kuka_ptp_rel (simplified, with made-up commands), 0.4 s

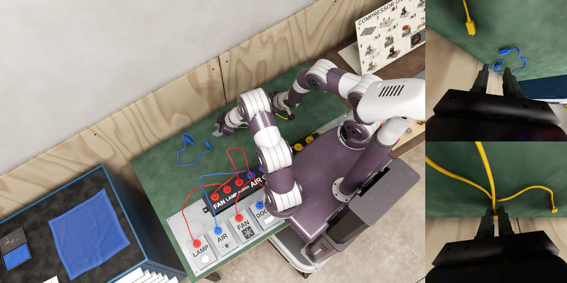R joints -8 11 84 72 -10 -24 4, 469 -117 35, 57 15 -80, -26 97 0, 15. L joints -21 34 25 104 91 -30 -39, 488 143 115, 41 37 -83, -60 80 6, 33. Torso joints 795. Base. Camera -119 465 1554, 37 -17 -91, -64 -76 -12

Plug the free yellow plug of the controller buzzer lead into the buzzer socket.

R: PTP_REL {A1 5.43, A2 -3.10, A3 -2.22, A4 3.39, A5 -6.96, A6 0.21, A7 3.87}
R: GRIP(0.2)
L: PTP_REL {A1 -6.17, A2 9.63, A3 -0.67, A4 -9.27, A5 3.75, A6 -3.82, A7 5.09}
